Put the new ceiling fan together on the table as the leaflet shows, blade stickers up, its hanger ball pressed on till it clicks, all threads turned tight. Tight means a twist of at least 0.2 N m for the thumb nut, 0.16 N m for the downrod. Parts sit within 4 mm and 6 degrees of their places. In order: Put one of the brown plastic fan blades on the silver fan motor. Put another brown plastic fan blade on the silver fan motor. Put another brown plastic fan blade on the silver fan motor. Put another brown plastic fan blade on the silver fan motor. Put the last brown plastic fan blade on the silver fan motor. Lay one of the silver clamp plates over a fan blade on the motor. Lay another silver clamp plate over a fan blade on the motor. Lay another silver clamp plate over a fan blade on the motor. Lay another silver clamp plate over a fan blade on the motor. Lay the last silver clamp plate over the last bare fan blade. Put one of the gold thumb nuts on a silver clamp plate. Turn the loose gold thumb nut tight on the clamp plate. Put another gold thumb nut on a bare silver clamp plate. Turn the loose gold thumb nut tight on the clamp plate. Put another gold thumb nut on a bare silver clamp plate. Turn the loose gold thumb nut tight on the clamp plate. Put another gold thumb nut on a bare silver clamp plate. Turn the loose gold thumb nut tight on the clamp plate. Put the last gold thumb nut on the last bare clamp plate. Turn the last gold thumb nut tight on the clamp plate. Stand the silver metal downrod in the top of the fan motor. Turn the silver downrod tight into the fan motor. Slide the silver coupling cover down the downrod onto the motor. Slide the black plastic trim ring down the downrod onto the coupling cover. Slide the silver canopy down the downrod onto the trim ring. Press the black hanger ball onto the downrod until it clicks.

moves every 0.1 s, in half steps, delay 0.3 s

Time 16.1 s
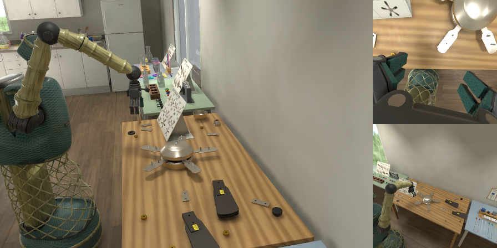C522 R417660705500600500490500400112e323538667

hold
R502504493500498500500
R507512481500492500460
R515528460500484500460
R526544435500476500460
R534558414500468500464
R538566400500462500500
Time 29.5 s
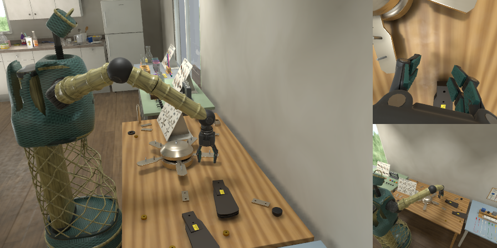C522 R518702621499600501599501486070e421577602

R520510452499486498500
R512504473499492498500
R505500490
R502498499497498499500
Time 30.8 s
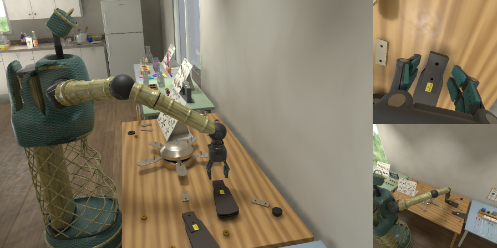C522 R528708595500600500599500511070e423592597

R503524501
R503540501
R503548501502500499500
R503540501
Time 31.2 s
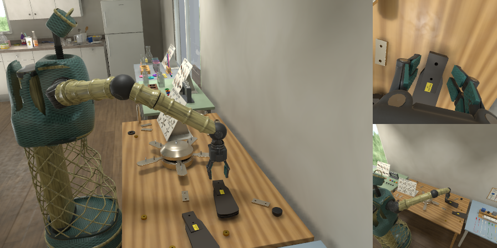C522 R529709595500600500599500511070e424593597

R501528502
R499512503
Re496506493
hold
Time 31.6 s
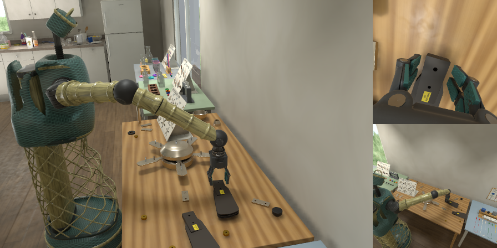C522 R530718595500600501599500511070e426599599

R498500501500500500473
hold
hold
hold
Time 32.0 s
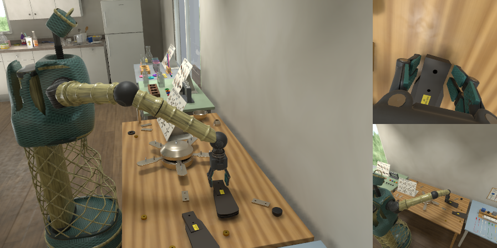C522 R529720595500600501599500511070e426601598

hold
hold
hold
R501484502
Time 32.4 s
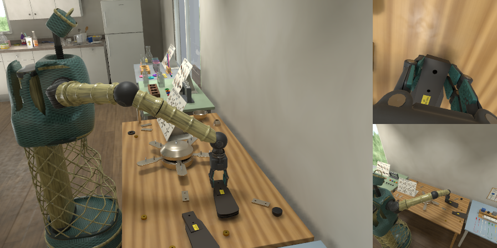C522 R529720596500600501599500511053e426601598

R497470505499498498500
R491454519497486499500
R481448540498470501500
R470456572498448501500
R460474599499428503500
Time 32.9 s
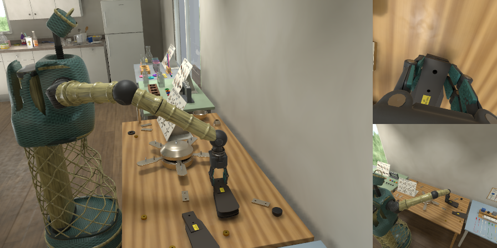C522 R529716596501600501599499512053e425599598

R453480611499418503500e486466496
R451480612501416502500
R453480609500418500500
R457482604500424500500
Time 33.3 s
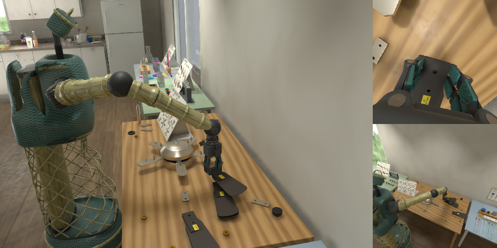C522 R522709613500600500585500553053e422588596

R464484591501434502500
R470488572501448502500e499492504
R480492548500464500500e500498500
R488496527500478500500
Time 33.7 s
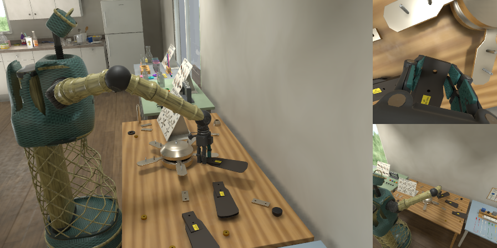C522 R513705635501600499540500592053e419582596

R493496513
R497498505500498500500
hold
hold
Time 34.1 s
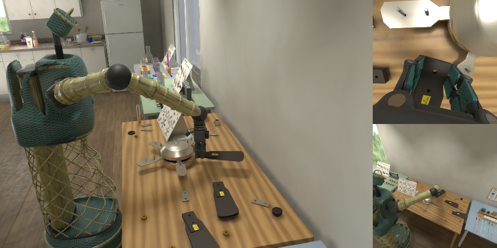C522 R509704644500600500517500599053e419580597

hold
hold
R498498501
R497500499
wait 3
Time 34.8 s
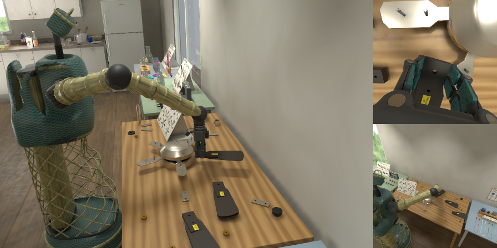C522 R509704645500600500517500599053e419580597

R500498515
R502498533
R505498557
R506500578
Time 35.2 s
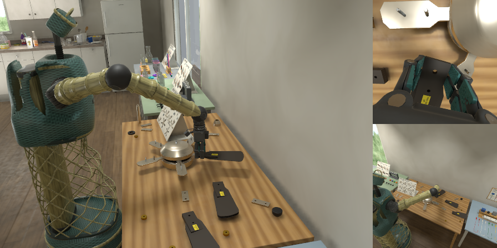C522 R509704644500600500517500599053e419581597

R507500582
R507500575501498497500e525502540
R505502549
R501508523
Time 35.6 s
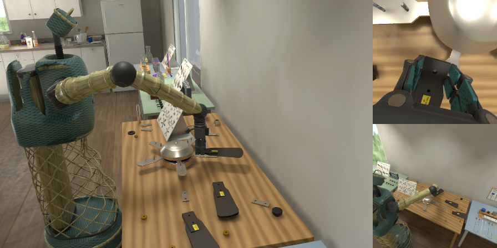C522 R510704658500600499517501599053e424579604

R499506509
R499502503
R498498501500500500500
hold
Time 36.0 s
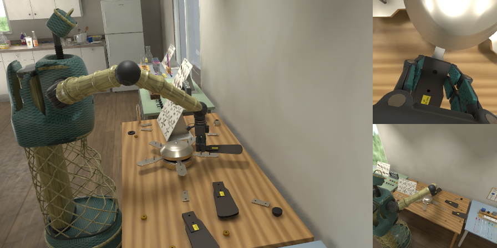C522 R511706666500600500516500599053e428580611

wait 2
R501500502
R501506502
R501510502
R500510500500500500500
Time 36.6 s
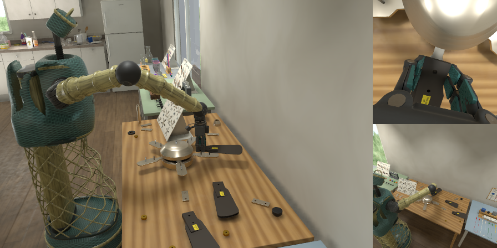C522 R510706666500600500516500599053e428580611

R500508500
R500508500
R500508500
R500510500
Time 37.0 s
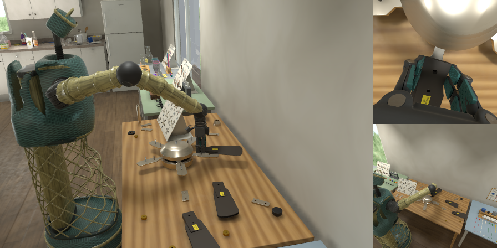C522 R511708666500600500516500599053e429581611

R501510502
R499510503
R498510501
R500510500
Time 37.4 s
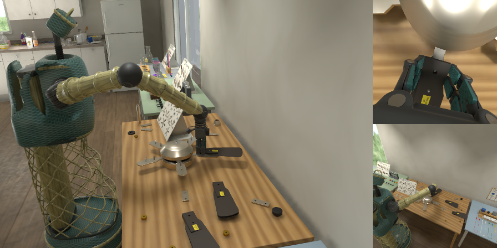C522 R511710666500600500516500599053e430582612

R500508500
R500508500
R498510501
R498510501
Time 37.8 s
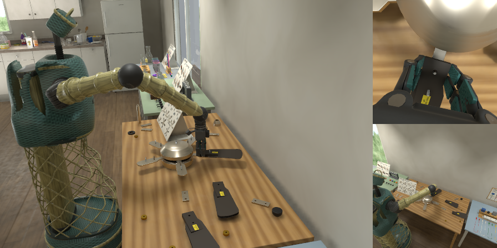C522 R511713666500600500516500599053e430584612

R500498500
R501498502
hold
hold
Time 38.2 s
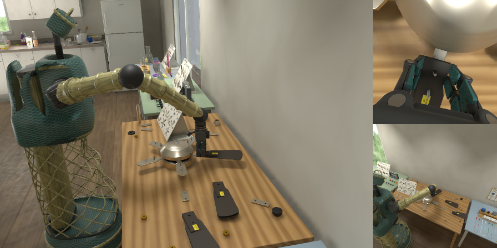C522 R511714666500600500516500599053e431585613

hold
hold
R500498500500500500514
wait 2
R499500503
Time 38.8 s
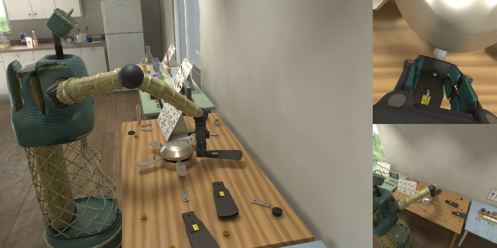C522 R511714666500600500516500599053e431584613

hold
hold
hold
hold
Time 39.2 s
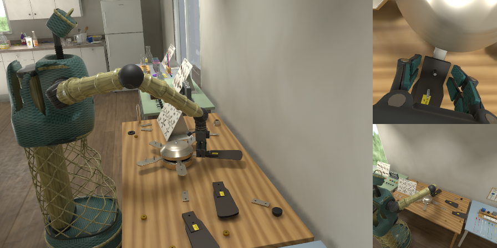C522 R511714667500600500516500599067e431584613

hold
R497500499
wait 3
R501484502
R501466497500502500500
R503442484500508500500
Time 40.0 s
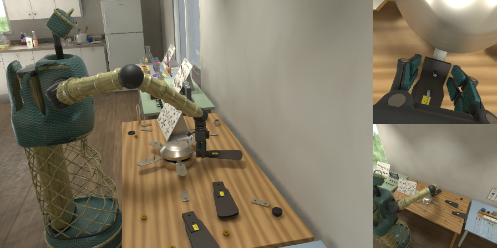C522 R511714666500600500516500599067e431584613

R509432463500520500503
R521448426500540500500e473480467
R528474390500558500500e475498460
R534502374500566500500e482514464
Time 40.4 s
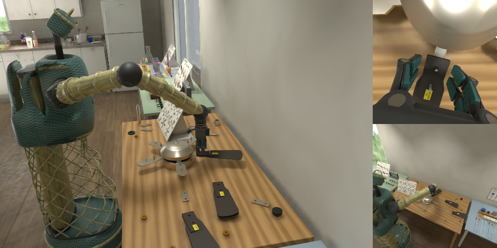C522 R511708665500600500518500598067e429581611

R534518370500568500500e491524471
R533524372498568501500e494530475
R534524374498568501500e498532482
R534524374497566499500e502534487
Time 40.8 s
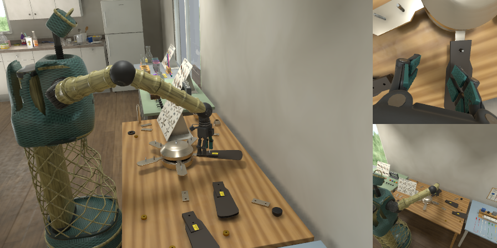C522 R517701644500600501554499584070e423579604

R531524379499562498500
R528518395499556498500
R522514417497546499500
R516510445497530499500
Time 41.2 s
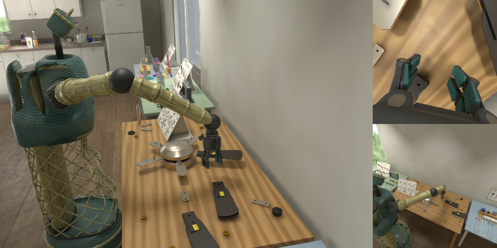C522 R524706616499600500588500547070e423586599

R509504468497518499500
R504502486
R501500497500502500500
hold
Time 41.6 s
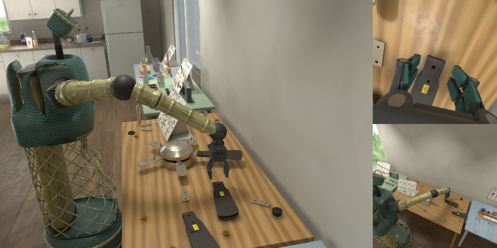C522 R529710597500600501599500514070e424593598

hold
hold
hold
hold
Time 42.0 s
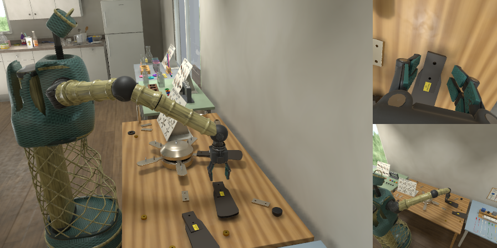C522 R530711595500600500599500511070e425594598

R499496503
hold
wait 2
R501510502
R498524501
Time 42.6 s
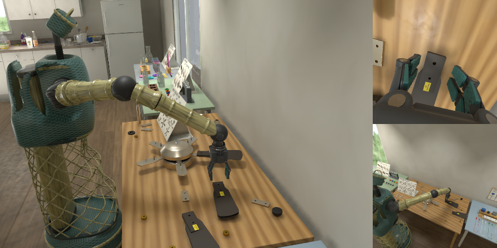C522 R530710596500600500599500511070e425594598

R498540501
R498550501
R498546501
R499530503
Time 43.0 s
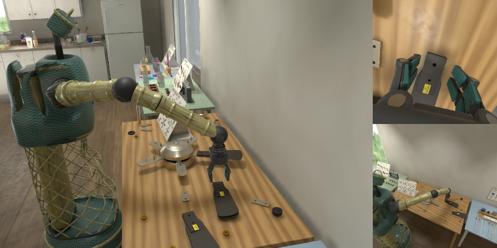C522 R530714595500600500599500511070e425596599

R499512503
R499500503497500499500
hold
R500498500500500500473
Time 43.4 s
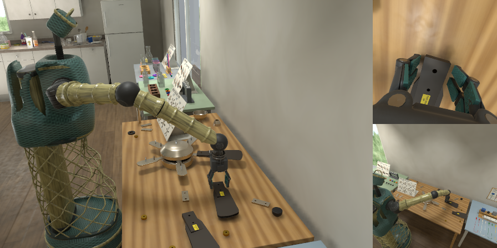C522 R530723595500600500599500511070e427601600

hold
hold
R499498503
hold
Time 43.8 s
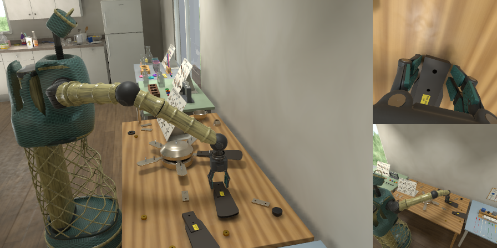C522 R530723595500600500599500511057e427601600

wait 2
R499486503
R495470504500502500500
R481450512499510498500e478454482
R459436523500520500500e467432477
